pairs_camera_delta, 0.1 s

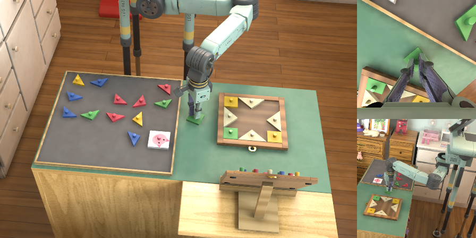R 61 -23 1693, -3 67 75, -38 -70 61, 10. Base. Camera 2022, 3 -66 -75

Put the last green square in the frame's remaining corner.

position x=+0 y=-4 z=-4 rotation rx=+0.1 ry=+0.0 rz=+0.1 grip=-10 | base forward=+0 left=+0 turn_left=+0.0
